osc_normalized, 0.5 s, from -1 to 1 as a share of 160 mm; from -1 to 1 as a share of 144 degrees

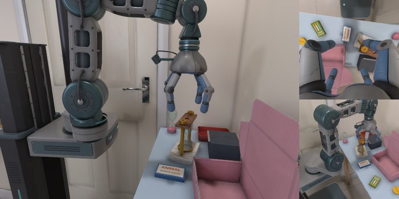R 457 -99 255, -1 0 -100, 72 70 -1, 110, tips 0 -63 157, 66 0 157, 0 66 157, -66 0 157. Base. Camera 387 -638 406, -8 96 -26, 100 8 0

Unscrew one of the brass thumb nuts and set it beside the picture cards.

[0.027, 0.173, -0.092, 0.001, -0.001, -0.380, 0.17, 0.000, 0.119, 0.001, -0.111, 0.000, 0.001, 0.000, -0.111, 0.001, 0.111, 0.000, 0.001, 0.000, 0.000, 0.000]
